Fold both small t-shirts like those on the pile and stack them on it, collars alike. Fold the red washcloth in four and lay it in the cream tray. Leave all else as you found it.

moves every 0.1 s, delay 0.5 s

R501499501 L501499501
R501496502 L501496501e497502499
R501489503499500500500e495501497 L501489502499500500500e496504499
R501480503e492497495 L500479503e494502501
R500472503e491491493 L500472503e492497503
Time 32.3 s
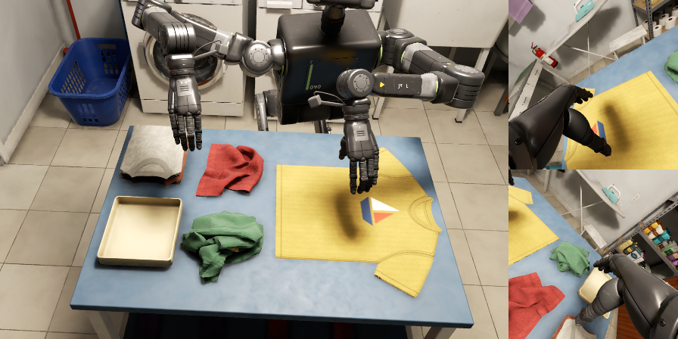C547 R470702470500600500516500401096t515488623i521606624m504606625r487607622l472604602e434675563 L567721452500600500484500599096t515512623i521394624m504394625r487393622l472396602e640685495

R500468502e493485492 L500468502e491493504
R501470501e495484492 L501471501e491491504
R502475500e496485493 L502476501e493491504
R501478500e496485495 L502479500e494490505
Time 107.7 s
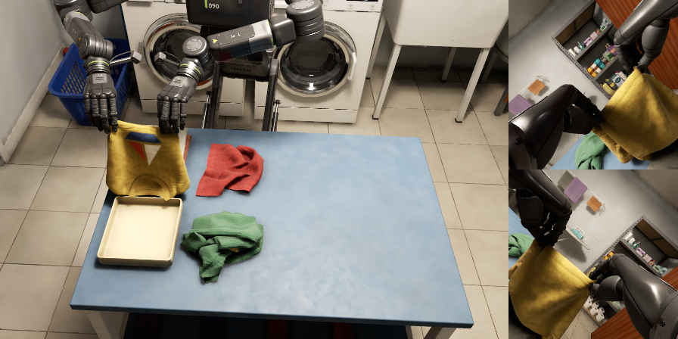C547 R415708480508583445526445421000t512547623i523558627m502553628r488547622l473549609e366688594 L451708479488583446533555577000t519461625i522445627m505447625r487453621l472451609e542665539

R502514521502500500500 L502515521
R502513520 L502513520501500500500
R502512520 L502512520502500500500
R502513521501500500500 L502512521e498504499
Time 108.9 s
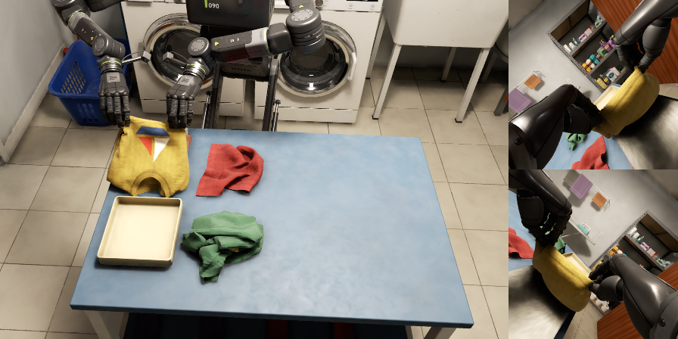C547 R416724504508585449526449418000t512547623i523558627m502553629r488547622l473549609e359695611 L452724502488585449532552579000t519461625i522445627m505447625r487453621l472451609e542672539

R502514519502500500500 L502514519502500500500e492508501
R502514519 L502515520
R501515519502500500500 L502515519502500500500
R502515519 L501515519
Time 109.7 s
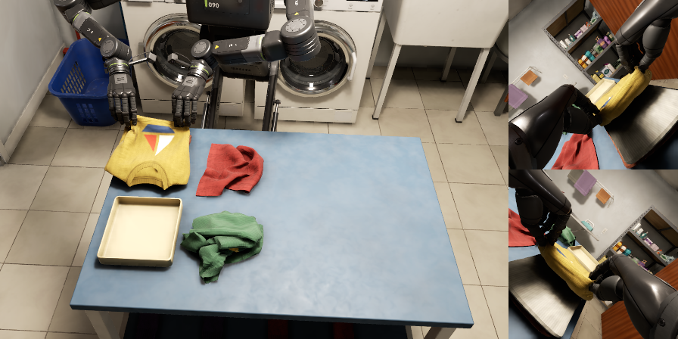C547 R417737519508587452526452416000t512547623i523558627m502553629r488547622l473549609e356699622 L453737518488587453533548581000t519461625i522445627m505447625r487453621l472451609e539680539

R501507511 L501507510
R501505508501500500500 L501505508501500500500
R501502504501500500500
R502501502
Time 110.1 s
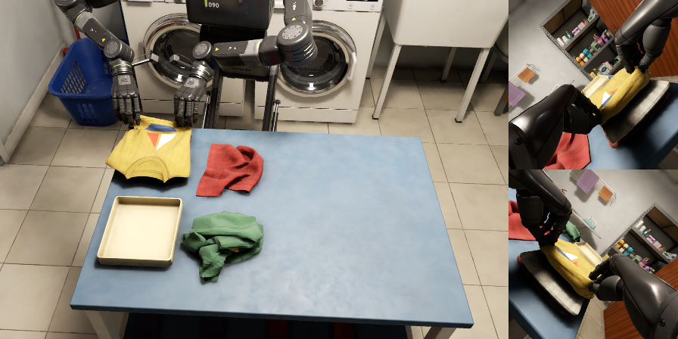C547 R417742525508588454526454415000t512547623i523558627m502553629r488547622l473549609e356700627 L453742524488588455533546582000t519461625i522445627m505448625r487453621l472451609e537684539

Rt509540473
hold
R501499501
hold
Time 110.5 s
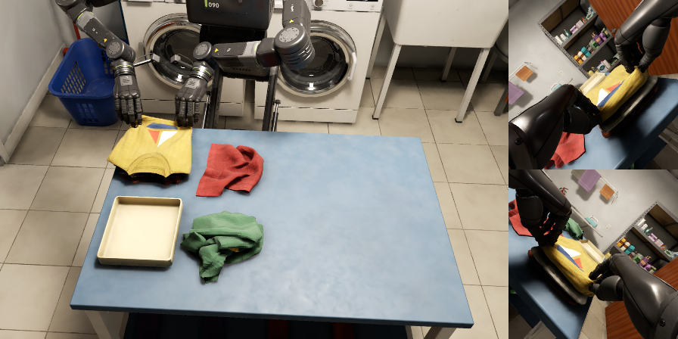C547 R417745528508589456526455414000t512548623i523558627m502553629r488547622l473549609e355700629 L453745527488589456533545583000t519461625i522445627m505448625r487453621l472451609e536686540

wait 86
R501495499 L501496499
R501492496 L501492496501500500500
R501487492501500500500 L501487492
R501483488 L501483488502500500500
R501478485502500500500e499488486 L501479484
R500475482502500500500 L501475482502500500500
R499473480502500500500 L500474481502500500500e507481499
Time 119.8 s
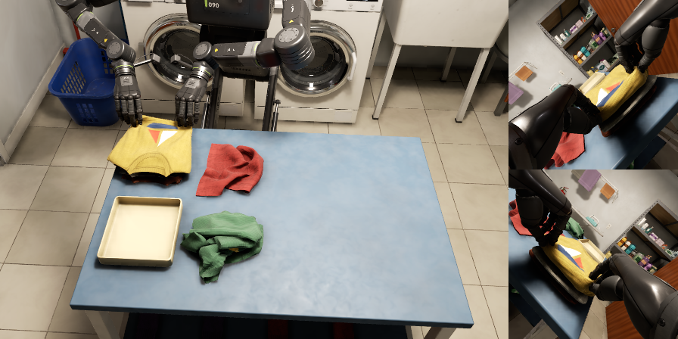C547 R417744528508589456526455414000t512548623i523558627m502553629r488547622l473549609e355700628 L453744526488589456533545583000t519461625i522445627m505448625r487453621l472451609e536685539

R500473480502500500500 L500473480502500500500e508479499
R501474480502500500500 L500474479502500500500e506481500
R500475479502500500500 L501474478502500501500e509483500
R501475478502500500500 L501475478502500501500
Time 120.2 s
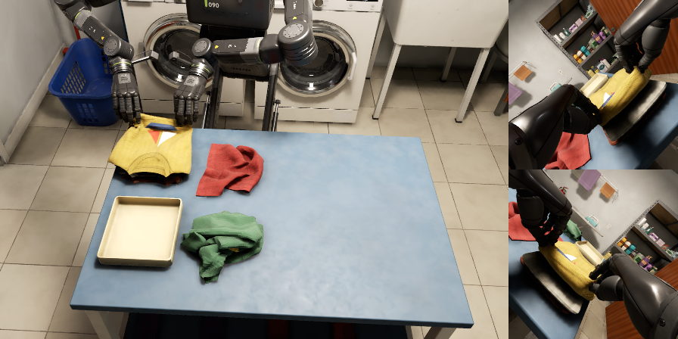C547 R417736522508590458526457413000t512548623i523558627m502553629r488547622l473549609e355696623 L453737521488590459533543584000t519461625i522445627m505448625r487453621l472451609e540680539

R500476478502500500500 L501476479502500500500
R501473479502500500500 L500474479502500500500
R500474480502500500500 L500474480502500500500
R500472481503500500500 L501473481503500500500
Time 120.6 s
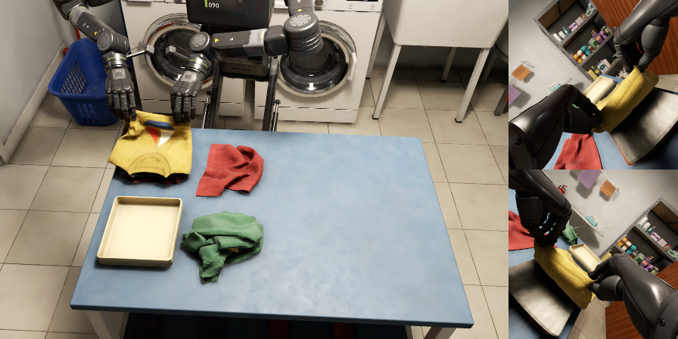C547 R417728515508591460526459412000t512548623i523558627m502553629r488547622l473549609e357692615 L453728513489592461533540585000t519461625i522445627m505448625r487453621l472451609e543673539

R500472482503500500500 L501472482503500500500e500484502
R501471483503500500500e508483481 L501472483504500500500e500483504
R501471484504500500500 L501471484504500500500e500482503
R501470484504500500500 L501470484504500500500
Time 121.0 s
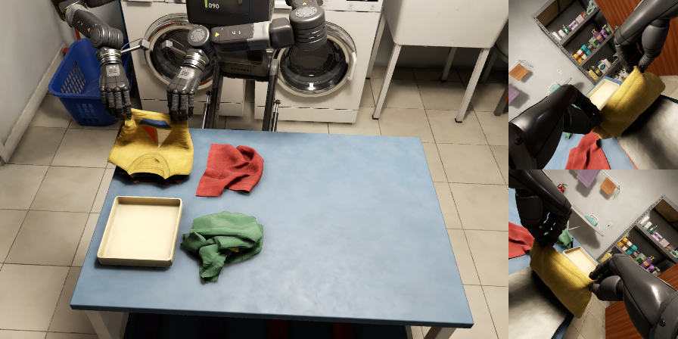C547 R416718505509593464526463411000t512548623i523558627m502553629r488547622l473549609e359689607 L452718504488593464533537587000t519461625i522445627m505448625r487453621l472451609e545668539

R501470486505501500500 L502470486504500500500
R502469490505501500500 L502469490505500500500
R504467495505500500500 L504468495506500500500
R507470505506500500500 L507470505506500500500
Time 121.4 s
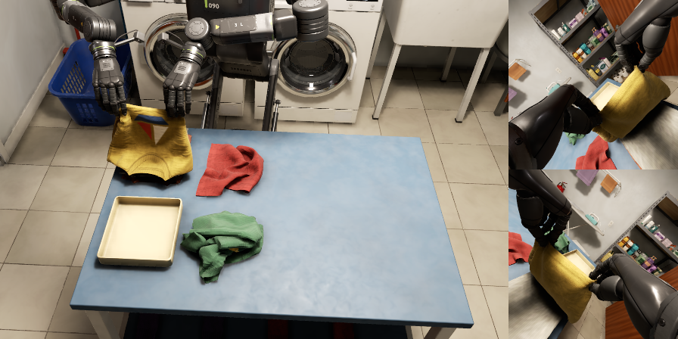C547 R416709499509594467526466409000t512547623i523558627m502553629r488547622l473549609e362682600 L452709498489594469533533588000t519461625i522445627m505448625r487453621l472451609e545661540

R509474514506500500500 L510473514506500500500
R512478522505500500500 L512479522505500500500
R512482525504500500500 L512483524504500500500e511487505
R511487524504500500500 L511488523504500500500
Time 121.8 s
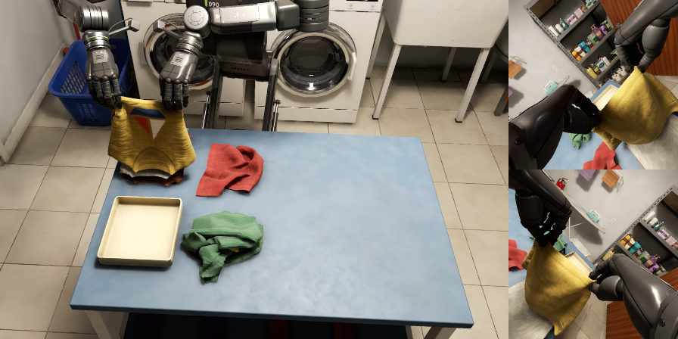C547 R417696494509596475525473407000t512547623i523558627m502553629r488547622l473549609e366676594 L452696493489596476533526591000t519461625i522445627m505448625r487453621l472451609e545656541

R510491521 L509490521
R508492516502500500500 L508492516502500500500
R506495512502500500500 L506495512
L504498507
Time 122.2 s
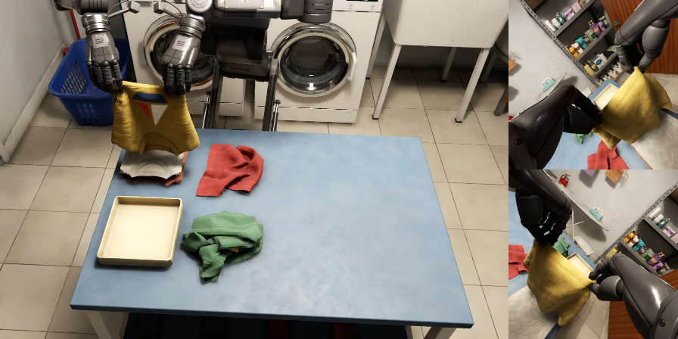C547 R420688500509598481525479406000t512547623i523558627m502553629r488547622l473549609e366672593 L456688498489598482533521592000t519461625i522445627m505448625r487453621l472451609e549651542

L502499503501500499500
R501499501
hold
hold
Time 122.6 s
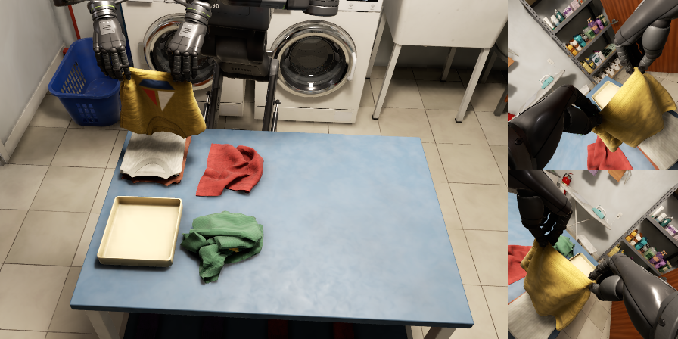C547 R423685507509598484525482405000t512547623i523558627m502553629r488547622l473549609e365670594 L459685506489598485533518593000t519461625i522445627m505448625r487453621l472451609e552649544

hold
hold
R502498501
hold
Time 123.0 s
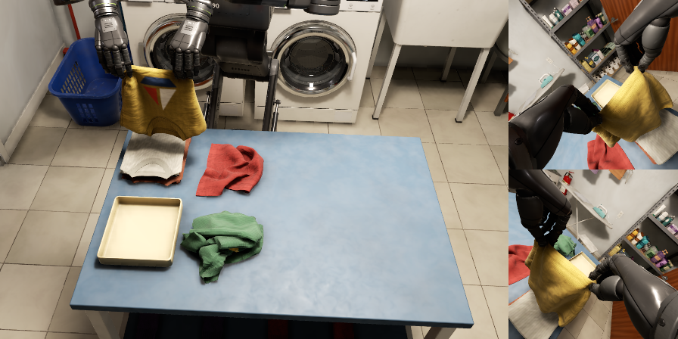C547 R423685508509598485525483405000t512547623i523558627m502553629r488547622l473549609e365670594 L459685507490599486533516593000t519461625i522445627m505448625r487453621l472451609e552649544

hold
hold
hold
B500502500
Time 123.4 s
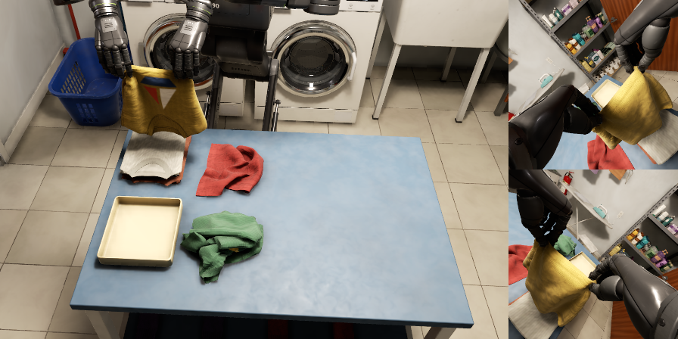C547 R423685508509598485525483405000t512547623i523558627m502553629r488547622l473549609e365670594 L459685507490599486533517593000t519461625i522445627m505448625r487453621l472451609e552649544

B502510501
B505523502
B508537504
B509549505
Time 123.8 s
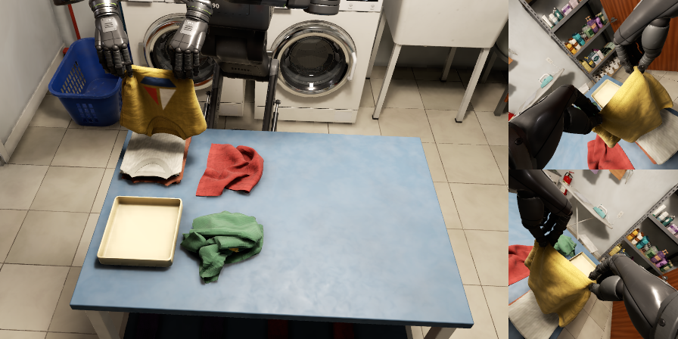C547 R423685508509598485525483405000t512547623i523558627m502553629r488547622l473549609e365670594 L459685507490599486533516593000t519461625i522445627m505448625r487453621l472451609e552649544

B511558506
L504499501500500501500 B512562506
L499498503 B512562506
B511559505
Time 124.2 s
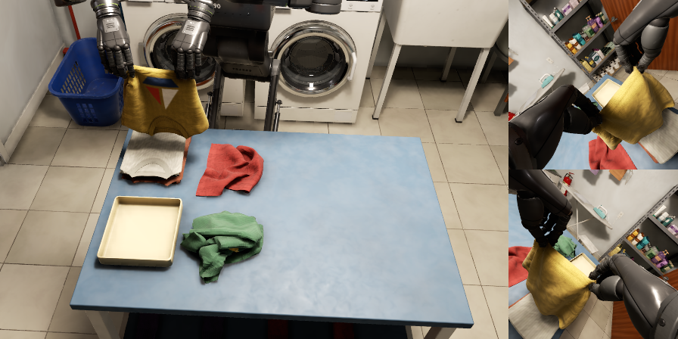C547 R431685505510598485526483405000t512547623i523558627m502553629r488547622l473549609e374670590 L466685504490599486533517593000t519461625i522445627m505448625r487453621l472451609e561649541

B510553505
B508544504
B506533504
B504519502
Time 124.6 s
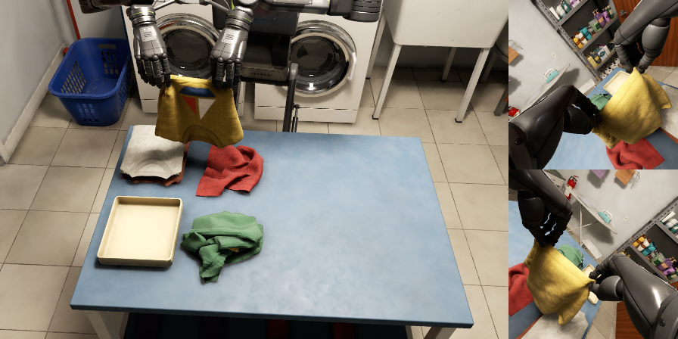C547 R456685495509599486528484405000t512547623i523558627m502553629r488547622l473549609e399670579 L492685494489598486531517594000t519461625i522445627m505448625r487453621l472451609e587649533

B503509501
B507509500
B516519501
B526532502
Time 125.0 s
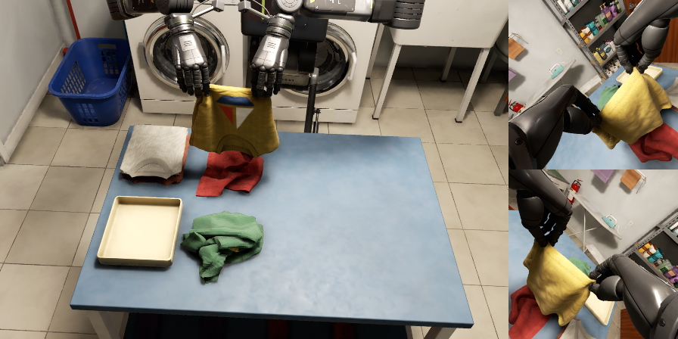C547 R480685486509599486529484406000t512547623i523558627m502553629r488547622l473549609e418670571 L516685486489598486530517594000t519461625i522445627m505448625r487453621l472451609e606649527

R511500494 B532541504
B537547504
B537548504
B535546503
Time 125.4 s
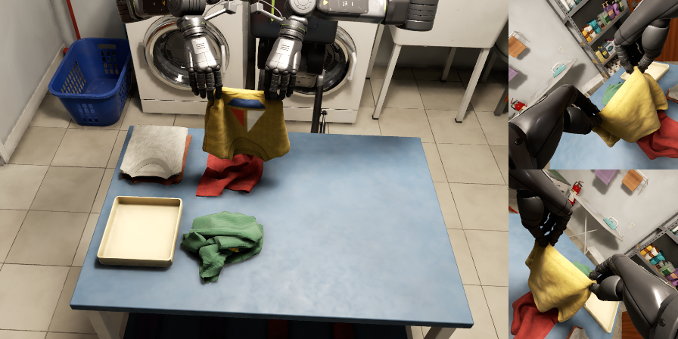C547 R481684485510598485529483406000t512547623i523558627m502553629r488547622l473549609e423670566 L517684485490598485530517594000t519461625i522445627m505448625r487453621l472451609e611649523

B530539502
B523529502
B515518502
hold
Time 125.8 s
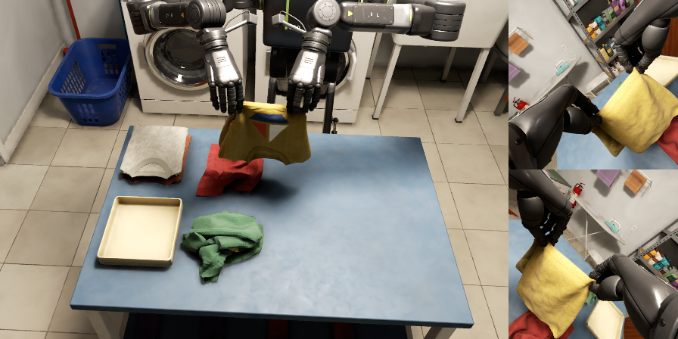C547 R501685466509599486530484406000t512547623i523558627m502553629r488547622l473549609e440670547 L537685466490598486528517594000t519461625i522445627m505448625r487453621l472451609e629649507

hold
hold
hold
hold
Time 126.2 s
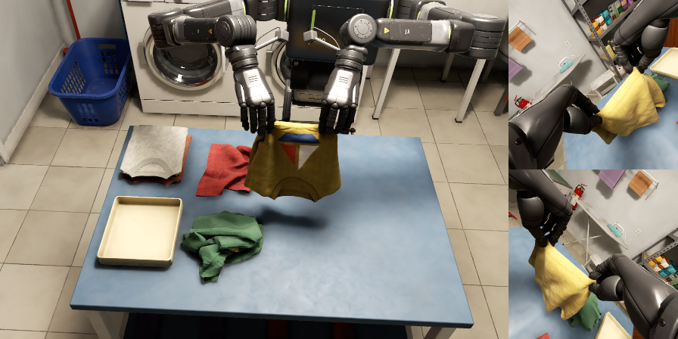C547 R516685452510599486531484406000t512547623i523558627m502553629r488547622l473549609e451670535 L551685452490598486528517595000t519461625i522445627m505448625r487453621l472451609e641649495

hold
hold
hold
hold
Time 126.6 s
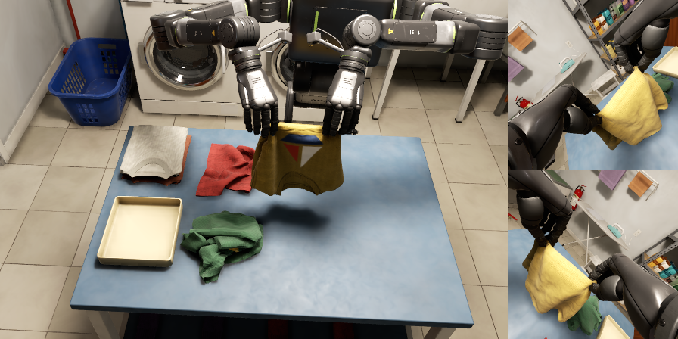C547 R514684453510598485531483406000t512547623i523558627m502553629r488547622l473549609e451670535 L549684454490598485528517594000t519461625i522445627m505448625r487453621l472451609e641649495

hold
L501499500
R502499500
hold
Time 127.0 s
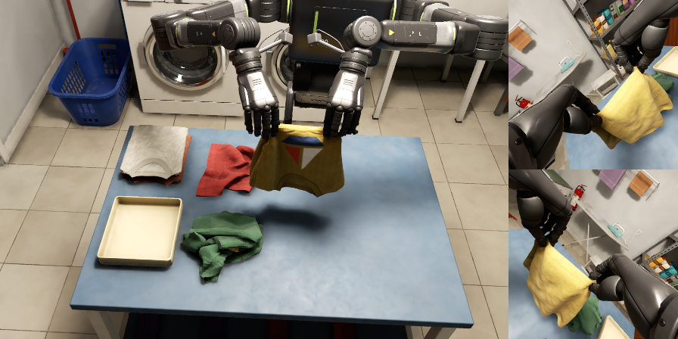C547 R515685452510599486531484406000t512547623i523558627m502553629r488547622l473549609e452670535 L550685452490598486528517595000t519461625i522445627m505448625r487453621l472451609e641649495

L502499501
hold
hold
hold
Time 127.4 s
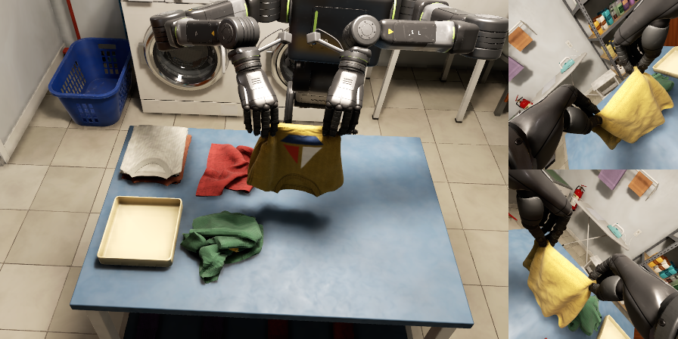C547 R514685452510598486531483406000t512547623i523558627m502553629r488547622l473549609e452670535 L550685453490598485528517595000t519461625i522445627m505448625r487453621l472451609e641649495

hold
hold
hold
hold
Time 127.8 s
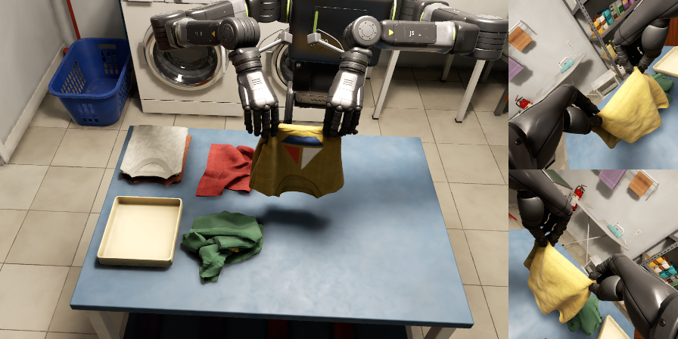C547 R515685452510598486531483406000t512547623i523558627m502553629r488547622l473549609e452670535 L550685452490598485528517595000t519461625i522445627m505448625r487453621l472451609e641649495

R503499503500502500500 L503499501500502500500
R505499505500504500500 L506499501500504500500
R509499508501507500500 L510499500501507500500
R512499510501509500500 L513499499501509500500
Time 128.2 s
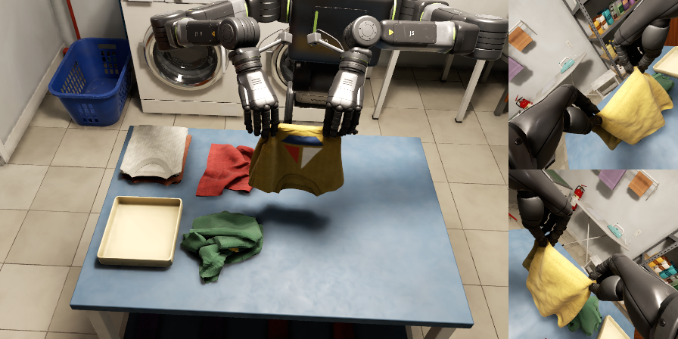C547 R515685452510598486531483406000t512547623i523558627m502553629r488547622l473549609e452670535 L550685452490598485528517595000t519461625i522445627m505448625r487453621l472451609e641649495

R517500513501511500500 L515499498501511500500
R520501515501513500500 L517500497501513500500
R521501516501514500500 L518501497502514500500
R521501516502515500500 L518502497502515500500
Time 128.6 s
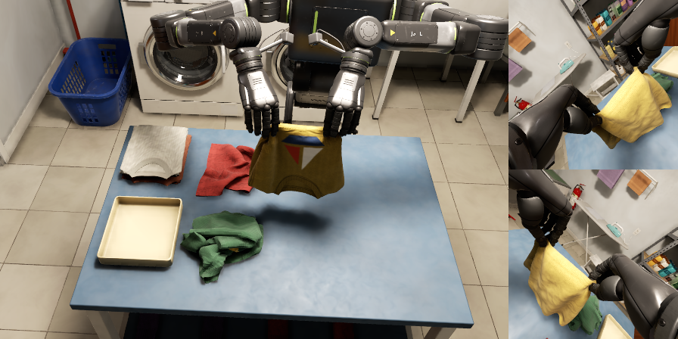C547 R516685453510599486526484405000t512547623i523558627m502553629r488547622l473549609e452670535 L552685452490599486532516593000t519461625i522445627m505448625r487453621l472451609e644650495

R522502515502515500500 L517502497502515500500
R522503514502514499500 L517502497502514500500
R522503513502514499500 L516503497502514500500
R522503512502514499500 L516503497502514499500
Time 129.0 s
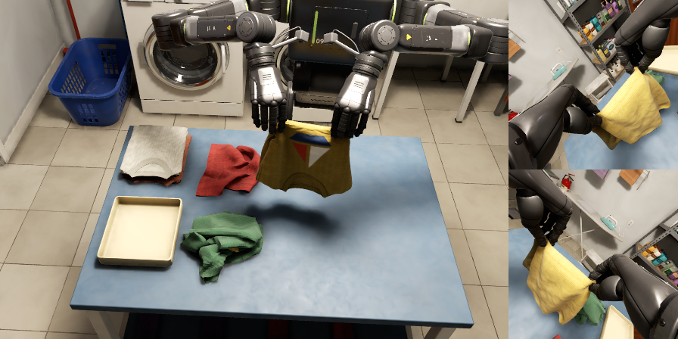C547 R521686458508599486512485402000t512547623i523558627m502553629r488547622l473549609e454668532 L557685451488599489545515588000t519461625i522445627m505448625r487453621l472451609e652653496

R523504512503513499500 L515505496502514499500e509508503
R522505511503513499500 L514505496502513499500
R522506510503513499500 L513507495502513499500
R521509509503514499500e524495484 L512508495502513498500
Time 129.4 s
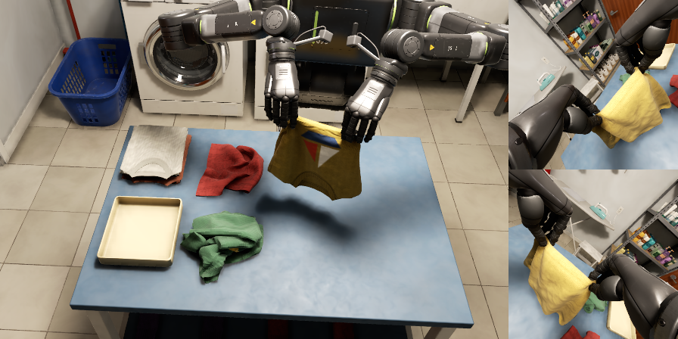C547 R530687463506599487493487401000t512548623i523558627m502553629r488547622l473549609e461665526 L563687450487599494561513578000t519461625i522445627m505448625r487453621l472451609e659658498

R521510508503513498500e525491486 L511510495502513498500
R520511508502513498500e523487490 L510511495503513498500
R520512507502512498500e522484491 L509513495503513497500e497506498
R519512507502511498500e522484493 L509512496502512497500e495507497
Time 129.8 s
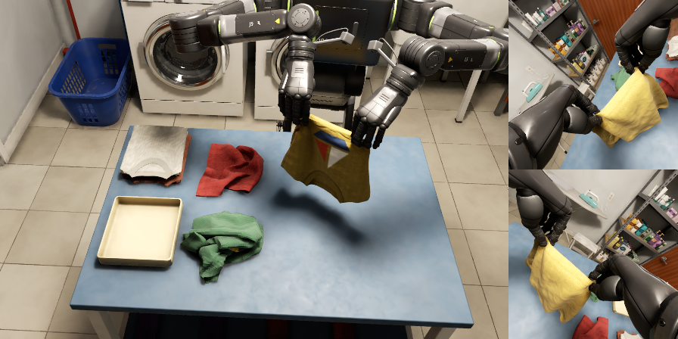C547 R538689467505599489475490404000t512548623i523558627m502553628r488547622l473549609e470663519 L569689448487599499575510566000t520461625i522445627m505448624r487453621l472451609e662662498

R519515507503511498500e522486493 L509514497502511497500e497510498
R518515506502510497500e522488494 L509515498502509498500
R518515505502508498500e521488495 L510515498501508498500
R517515505501506498500e520489496 L512515500501506498500
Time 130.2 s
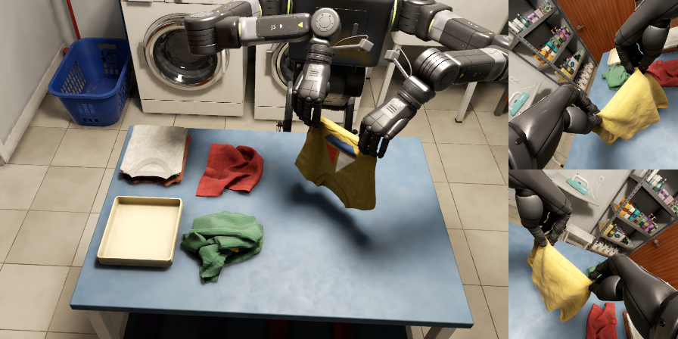C547 R546693470506599491458494409000t512548623i523558627m502553628r488547622l473549609e479658514 L573693446490599505585506552000t520461625i522445627m505448624r487453621l472451609e661666497

R517515506e519495495 L514515503
R517515507 L516515506
R517514510 L517514510500501500500
R516513513 L516513513
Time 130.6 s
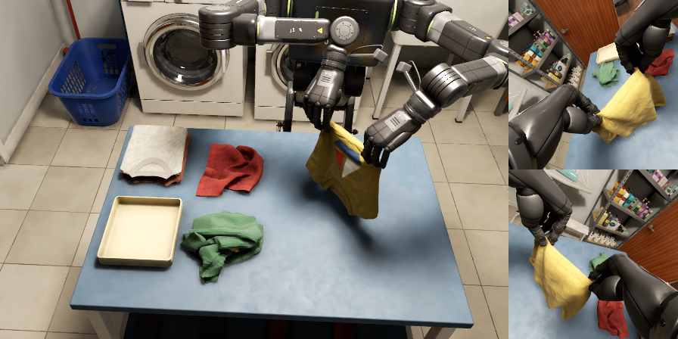C547 R554699472508599493446498416000t512548623i523558627m502553628r488547622l473549609e488653512 L577699444494599509592502540000t520461625i522445627m505448624r487453621l472451609e660669496

R515513515 L514513514
R512514514 L512515514
R505517508 L505517508
R498519502 L498519502
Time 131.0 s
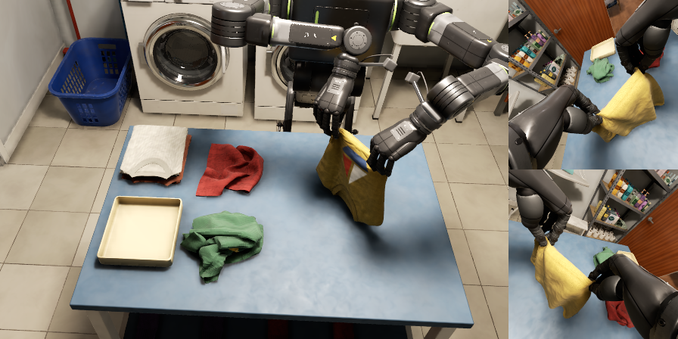C547 R562706474509599494442500418000t512548623i523558627m502553628r488547622l473549609e494653510 L584706446496599510593500535000t520461625i522445627m505448624r487453621l472451609e665673499

R491519495 L491519495
R487518492 L488518492
R489519494 L490519494
R494522498e497509499 L494521497
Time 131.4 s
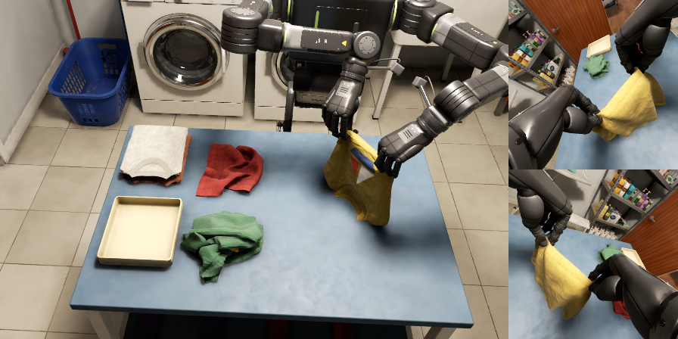C547 R567711478508599493443499418000t512548623i523558627m502553628r488547622l473549609e499656508 L589711450496599510594501535000t520461625i522445627m505448624r487453621l472451609e671676502

R499523501 L498523501
R502522502 L501523502
R502521503 L502521503
R502517503 L503517503
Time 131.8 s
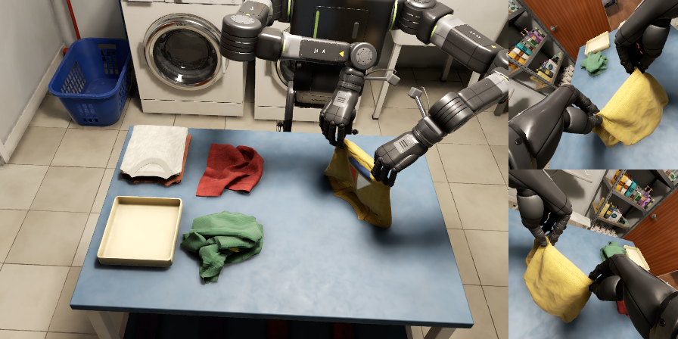C547 R564719476509599494442500418000t512548623i523558627m502553628r488547622l473549609e496660507 L586719448496599510594500535000t520461625i522445627m505448624r487453621l472451609e668680500

R502512503 L502512503
R502508503 L502508504
L501503503
hold
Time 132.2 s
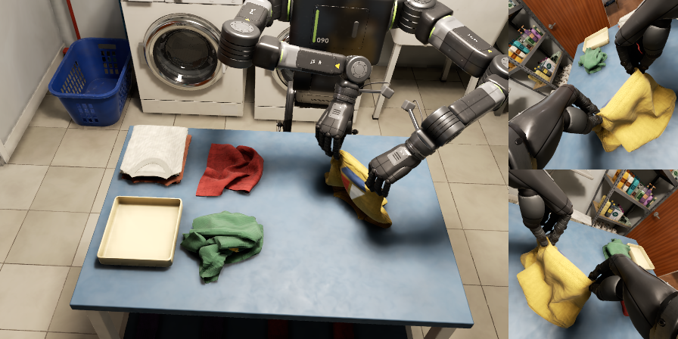C547 R564729476508599494443500418000t512548623i523558627m502553628r488547622l473549609e497665506 L586729448496599510594500535000t520461625i522445627m505448624r487453621l472451609e668684501

R499499501 L499499501
hold
hold
hold
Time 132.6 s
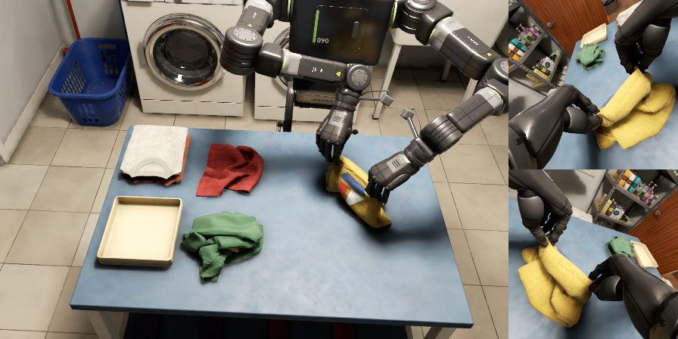C547 R565733477508599494443500418000t512548623i523558627m502553628r488547622l473549609e499667506 L587733449496599510594500535000t520461625i522445627m505448624r487453621l472451609e669686502

hold
R498499501 L498498501
R497499501
hold
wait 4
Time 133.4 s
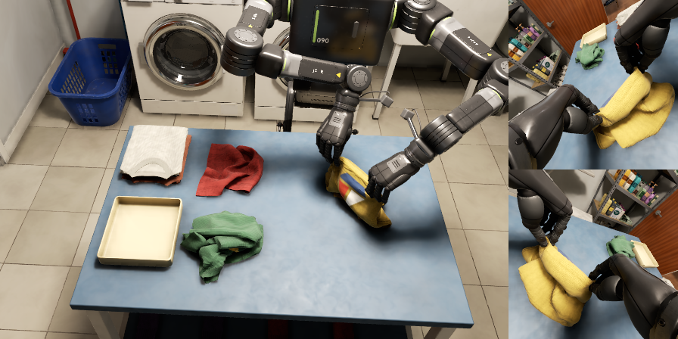C547 R564733477508599494443500418000t512548623i523558627m502553628r488547622l473549609e498667506 L586733449496599510594500535000t520461625i522445627m505448624r487453621l472451609e669686502

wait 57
R499495502 L499495501
R499490502 L499490501
R499483501 L499483502e501490498
R499479501e498486502 L499478502
R499473501 L500473501
R500468501 L499468501
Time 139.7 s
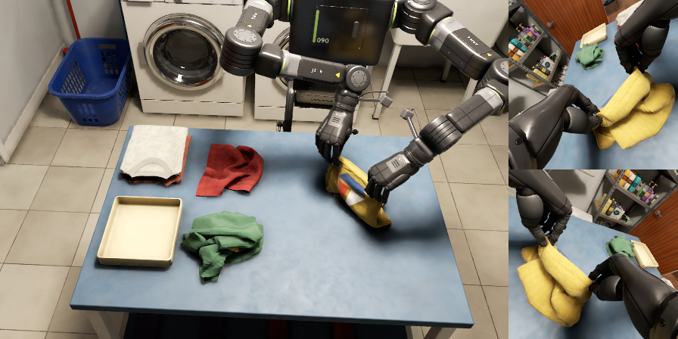C547 R564733477508599494443500418000t512548623i523558627m502553628r488547622l473549609e498667506 L586733448496599510594500535000t520461625i522445627m505448624r487453621l472451609e669686502

R499467502 L499467501
R499466501 L499466501
R497465500500499500500 L499465501500498500500
R495467499500497500500 L499467503500496500500
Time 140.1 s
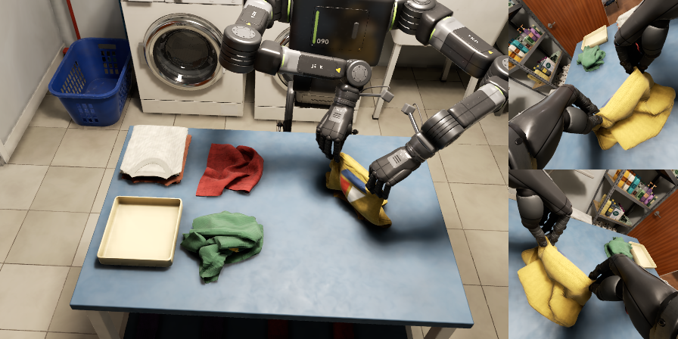C547 R564727477508599494443500418000t512548623i523558627m502553628r488547622l473549609e497662507 L586727449496599510594500535000t520461625i522445627m505448624r487453621l472451609e669681501

R489471496500491500500e482483510 L498470505500490500500
R483476493500485500500e470488513 L498475506500485499500
R479481491500482500500 L496481508500482499500
R479483490500481500500 L495484509500481500500e507484506
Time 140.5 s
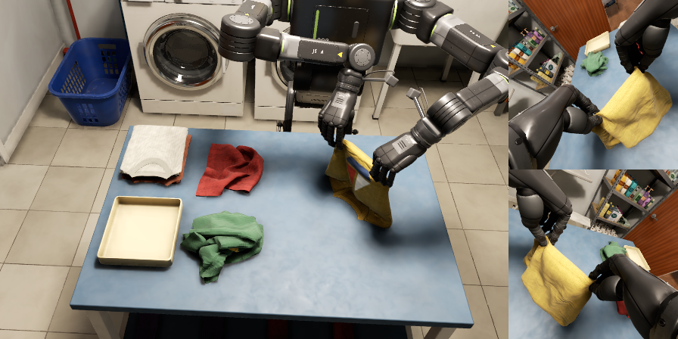C547 R564713477509599494443500418000t512548623i523558627m502553628r488547622l473549609e496656508 L586713449496599510593500536000t520461625i522445627m505448624r487453621l472451609e669676501

R480488490500481500500 L494488510500481500500e505484505
R481490490499480500500 L495490510500481500500
R482494491499481499500 L494493511500481500500
R481494490500481499500 L492494512500481500500
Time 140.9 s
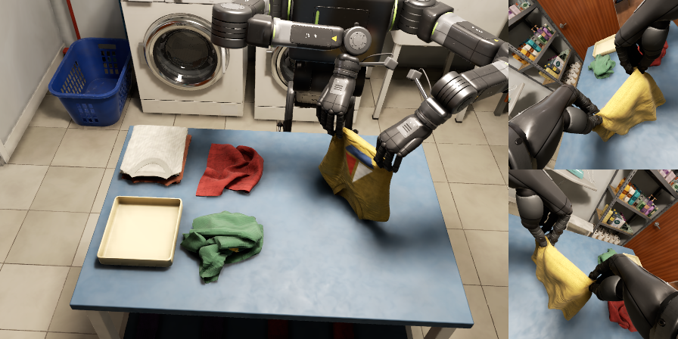C547 R560704475509599495455500411000t512548623i523558627m502553628r488547622l473549609e487652513 L586704450495599509587500549000t520461625i522445627m505448624r487453621l472451609e671671502

R481495490500481500500 L490496513500481500500
R481496490500481500500 L488496514500481500500
R481497490500481500500 L487496514500480500500
R481497490499481500500 L487496514500480500500
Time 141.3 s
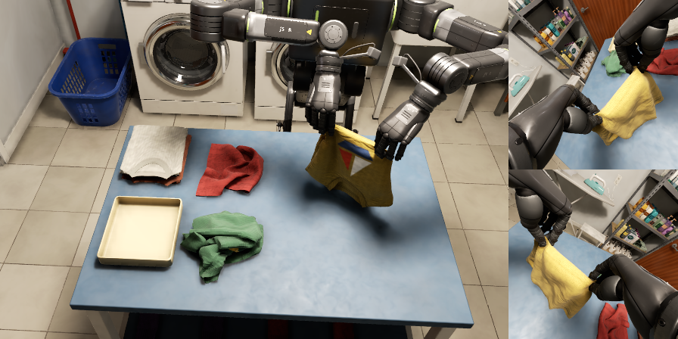C547 R552700471510599497479500402000t512548623i523558627m502553628r488547622l473549609e474653518 L584700453493599508572500569000t520461625i522445627m505448624r487453621l472451609e673665504

R482496490499480500500 L486497515500481500500
R483497490500481500500 L485497515500481501500e482486493
R484497490500481500500e490508507 L483497515500480501500
R485497490499481500500e493506505 L483497515500481500500
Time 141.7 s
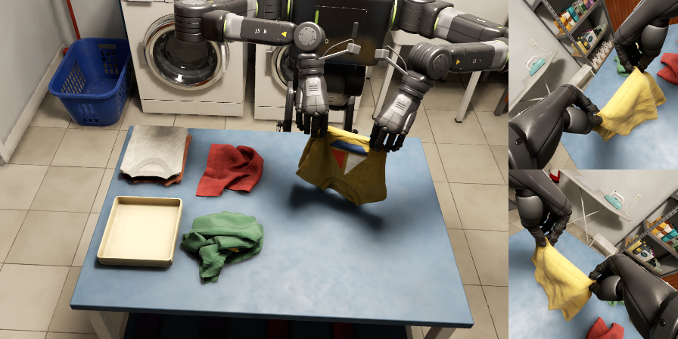C547 R545699466510599501504500400000t512548623i523558627m502553628r488547622l473549609e465658524 L580699458491599505552500585000t519461625i522445627m505448624r487453621l472451609e670662503

R486497490499480500500 L482497516501481500500
R487498491499480501500 L481498516501481500500
R488498491499481501500 L480499515500480501500
R489498491499481501500 L480499515500480500500
